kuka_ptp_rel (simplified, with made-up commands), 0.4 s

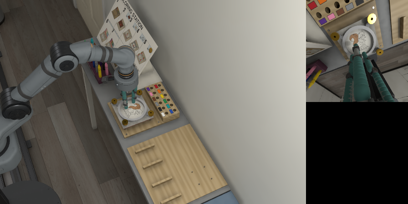R joints -26 30 42 75 -21 73 -46, 648 33 939, 2 0 -100, 35 -94 1, 36. Torso joints 739. Base. Camera 299 -895 2295, 27 53 -81, 91 -41 4

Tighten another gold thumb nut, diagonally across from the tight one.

PTP_REL {A1 4.10, A2 -7.64, A3 -4.70, A4 8.92, A5 1.62, A6 -5.10, A7 -42.56}
